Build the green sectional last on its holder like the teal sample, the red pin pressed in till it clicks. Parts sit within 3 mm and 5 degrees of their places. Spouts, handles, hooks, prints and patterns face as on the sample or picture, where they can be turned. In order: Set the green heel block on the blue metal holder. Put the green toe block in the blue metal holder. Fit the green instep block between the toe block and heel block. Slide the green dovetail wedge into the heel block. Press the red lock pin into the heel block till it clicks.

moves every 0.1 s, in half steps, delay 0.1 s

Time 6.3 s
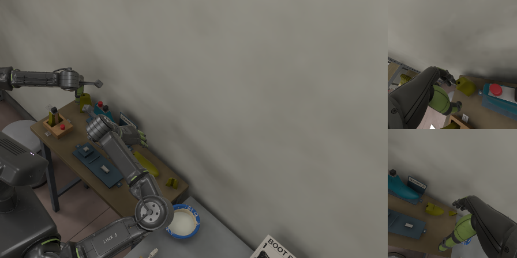C550 R493797459499600500577501564096t515488623i521606624m504606625r487607622l472604602e519759381 L439830542500600500507500400048t515486624i524423626m506422625r490460566l478461559e366794512

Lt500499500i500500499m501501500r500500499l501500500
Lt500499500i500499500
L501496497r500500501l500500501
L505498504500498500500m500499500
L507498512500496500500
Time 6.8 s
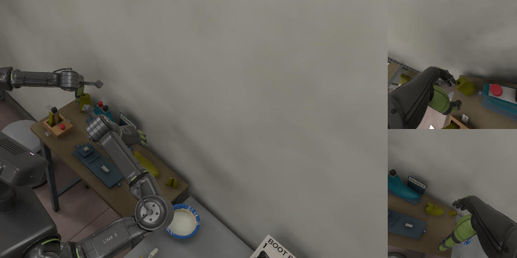C550 R493797459499600500577501564096t515488623i521606624m504606625r487607622l472604602e519759381 L439830542500600500507500400045t515483624i524423625m507423625r490460566l479461559e366794512

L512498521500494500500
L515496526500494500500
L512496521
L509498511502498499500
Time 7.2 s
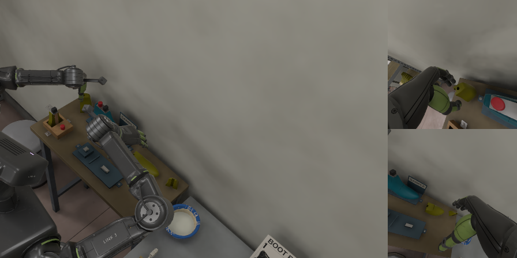C550 R493797459499600500577501564096t515488623i521606624m504606625r487607622l472604602e519759381 L442830547500600499511499401045t515483624i524423625m507423625r490460566l479461560e370794513

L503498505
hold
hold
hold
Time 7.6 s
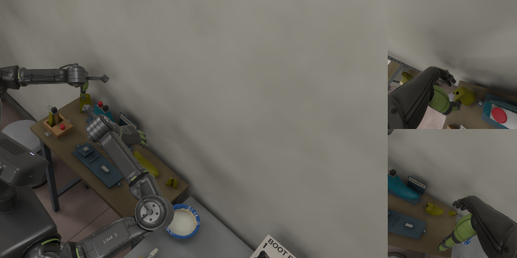C550 R493797459499600500577501564096t515488623i521606624m504606625r487607622l472604602e519759381 L443830549501600500512500401045t515483624i524423625m507423625r490460566l479461560e371794513

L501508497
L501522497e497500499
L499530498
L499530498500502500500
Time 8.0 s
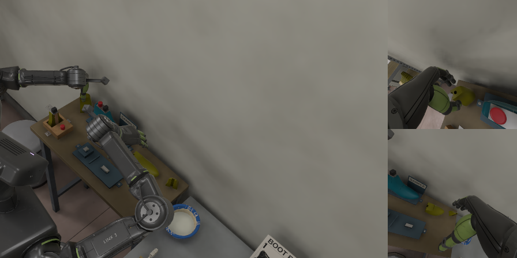C550 R493797459499600500577501564096t515488623i521606624m504606625r487607622l472604602e519759381 L443835549501600500512500401045t515483624i524423625m507423625r490460566l479461560e370794513

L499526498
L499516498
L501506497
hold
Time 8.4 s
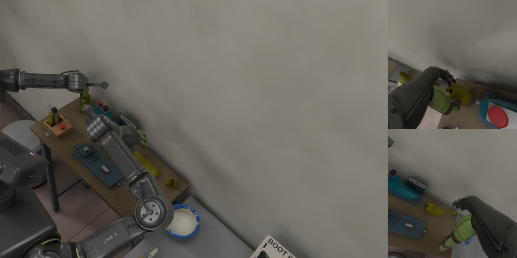C550 R493797459499600500577501564096t515488623i521606624m504606625r487607622l472604602e519759381 L443839549501600500511500401045t515483624i524423625m507423625r490460566l479461560e370796513

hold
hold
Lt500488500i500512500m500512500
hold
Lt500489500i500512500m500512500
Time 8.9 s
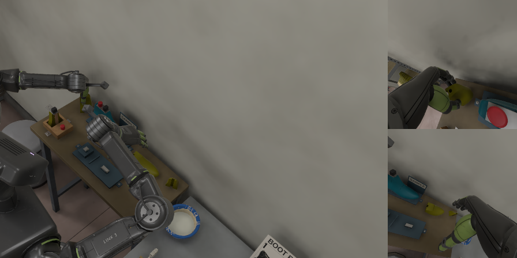C550 R493797459499600500577501564096t515488623i521606624m504606625r487607622l472604602e519759381 L443839549501600500511500401028t515475624i524432626m507431626r490460566l479461560e370796513

Lt500502500m500500499
Lt500495498i499502499m499503498r500500499
Lt501483496i499505498m499507497r500500497l500500498
Lt503474492i498509496m499511496
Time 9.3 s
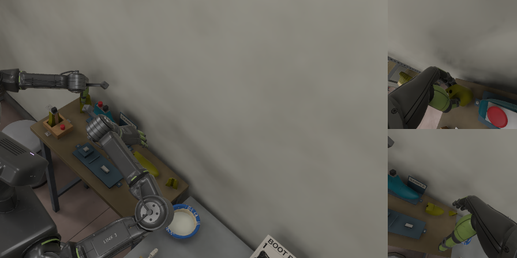C550 R493797459499600500577501564096t515488623i521606624m504606625r487607622l472604602e519759381 L443839549501600500511500401026t515475624i524435625m506433625r490460565l479461559e370796513

Lt503474492i498511496m500512496r500500497l501500497
Li498513496m500513496r500500497
Lt502475492r500500497l501499498
Lr500500497l500500498
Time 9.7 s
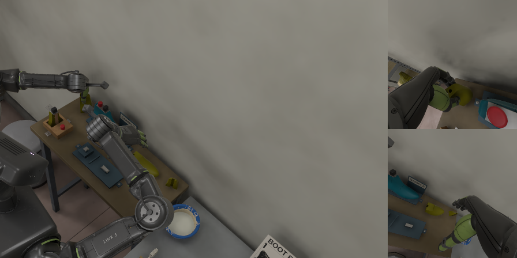C550 R493797459499600500577501564096t515488623i521606624m504606625r487607622l472604602e519759381 L443839549501600500511500401024t516474624i523435625m507434625r490460562l479461556e370796513

Lr500500497l500500498
hold
L499492498500502500500t501475491r500499498l500499498
L499482498500504500500
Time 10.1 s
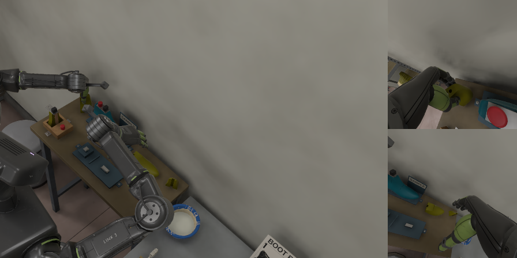C550 R493797459499600500577501564096t515488623i521606624m504606625r487607622l472604602e519759381 L443839549500600500511500401024t516474624i523435625m507434625r491460559l479460554e370796513

L501472497500514500500
L501468497500528500500i499513496r499499499l500499498
L500462496500540500500
L501454495500552500500
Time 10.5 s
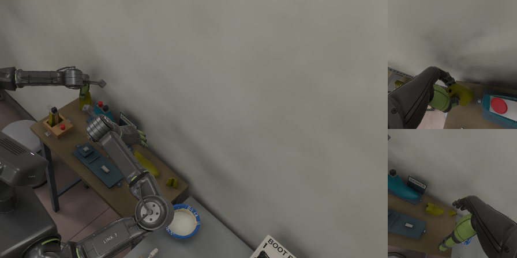C550 R493797459499600500577501564096t515488623i521606624m504606625r487607622l472604602e519759381 L443834549500600500495500400024t515473624i523435625m507434625r490459557l478459552e367795512

L503450494500558500500r500499499
L504450491500560500500
L502452487500560500500
L503452485500560500500
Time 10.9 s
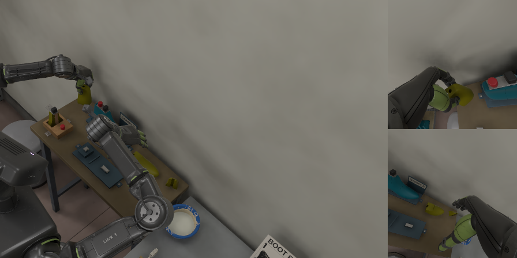C550 R493797459499600500577501564096t515488623i521606624m504606625r487607622l472604602e519759381 L444824548500600500453500412024t515473624i524435625m507434626r490458556l478458551e360794510

L503452482499560498500
L506456478499560498500
L506458474500560500500e499488498
L504462468500560500500
